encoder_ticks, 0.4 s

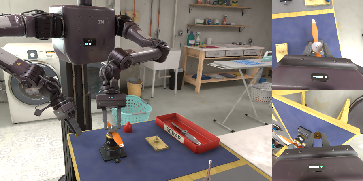R joints 81 91 -130 136 -12 -29 -168, 342 -232 926, 47 27 -84, -88 7 -47, 25. L joints 68 4 -87 90 -62 -46 -55, 476 -157 980, 47 -30 -83, -54 -84 0, 38. Torso joints 828. Camera 1066 -602 1366, -69 66 -31, 68 73 3
2965,3086,566,3596,1911,1716,138,25,2825,2098,1057,3068,1345,1525,1428,38,828

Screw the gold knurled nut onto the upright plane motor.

2965,3087,566,3596,1910,1717,138,0,2825,2099,1055,3066,1351,1526,1424,58,828
